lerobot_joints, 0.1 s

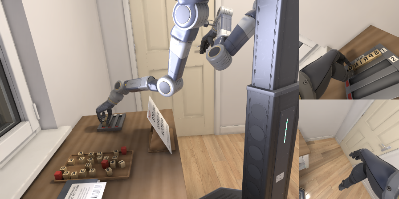R joints -66 50 71 128 -37 -98 -36, 422 -165 335, 0 0 -100, 100 0 0, 96, tips 15 -12 123, 21 106 124, 4 106 125, -13 107 122, -28 104 102. L joints 22 27 5 51 -36 -46 53, 536 492 40, 5 9 -99, -48 -87 -10, 6, tips 15 -32 124, 15 -62 125, 7 -45 63, -10 -43 56, -22 -41 51. Torso joints 687. Base. Camera -587 724 550, 85 -40 -34, -46 -88 -10
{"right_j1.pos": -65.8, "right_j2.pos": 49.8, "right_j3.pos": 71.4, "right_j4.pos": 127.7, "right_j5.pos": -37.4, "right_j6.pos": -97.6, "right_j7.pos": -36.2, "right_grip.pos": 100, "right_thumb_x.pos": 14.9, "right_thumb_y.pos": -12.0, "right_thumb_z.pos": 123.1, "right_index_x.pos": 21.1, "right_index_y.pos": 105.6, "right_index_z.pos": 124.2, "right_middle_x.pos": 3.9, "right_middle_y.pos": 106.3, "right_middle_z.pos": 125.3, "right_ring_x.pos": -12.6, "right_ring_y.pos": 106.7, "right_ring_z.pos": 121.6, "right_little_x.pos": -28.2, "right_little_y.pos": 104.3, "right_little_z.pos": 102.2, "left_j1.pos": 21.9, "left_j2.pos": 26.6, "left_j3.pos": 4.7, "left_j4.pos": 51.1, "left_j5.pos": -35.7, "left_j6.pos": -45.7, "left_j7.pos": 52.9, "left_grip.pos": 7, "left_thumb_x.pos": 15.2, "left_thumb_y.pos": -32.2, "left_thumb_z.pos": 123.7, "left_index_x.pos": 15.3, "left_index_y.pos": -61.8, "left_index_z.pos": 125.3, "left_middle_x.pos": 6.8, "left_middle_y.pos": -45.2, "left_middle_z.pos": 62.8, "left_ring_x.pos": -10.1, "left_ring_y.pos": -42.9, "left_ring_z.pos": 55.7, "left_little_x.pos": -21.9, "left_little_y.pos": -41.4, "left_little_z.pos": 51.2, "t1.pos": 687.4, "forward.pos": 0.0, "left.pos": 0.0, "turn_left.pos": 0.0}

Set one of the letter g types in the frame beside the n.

{"right_j1.pos": -65.8, "right_j2.pos": 49.8, "right_j3.pos": 71.4, "right_j4.pos": 127.6, "right_j5.pos": -37.4, "right_j6.pos": -97.6, "right_j7.pos": -36.2, "right_grip.pos": 100, "right_thumb_x.pos": 14.9, "right_thumb_y.pos": -12.0, "right_thumb_z.pos": 123.1, "right_index_x.pos": 21.1, "right_index_y.pos": 105.6, "right_index_z.pos": 124.3, "right_middle_x.pos": 3.9, "right_middle_y.pos": 106.3, "right_middle_z.pos": 125.3, "right_ring_x.pos": -12.6, "right_ring_y.pos": 106.7, "right_ring_z.pos": 121.6, "right_little_x.pos": -28.2, "right_little_y.pos": 104.3, "right_little_z.pos": 102.2, "left_j1.pos": 22.9, "left_j2.pos": 30.4, "left_j3.pos": 5.9, "left_j4.pos": 47.1, "left_j5.pos": -30.6, "left_j6.pos": -48.1, "left_j7.pos": 48.0, "left_grip.pos": 0, "left_thumb_x.pos": 16.3, "left_thumb_y.pos": -45.7, "left_thumb_z.pos": 119.7, "left_index_x.pos": 17.4, "left_index_y.pos": -47.7, "left_index_z.pos": 120.8, "left_middle_x.pos": 6.8, "left_middle_y.pos": -44.5, "left_middle_z.pos": 62.7, "left_ring_x.pos": -10.3, "left_ring_y.pos": -43.2, "left_ring_z.pos": 55.4, "left_little_x.pos": -21.2, "left_little_y.pos": -40.6, "left_little_z.pos": 51.4, "t1.pos": 687.3, "forward.pos": 0.0, "left.pos": -0.1, "turn_left.pos": 0.0}
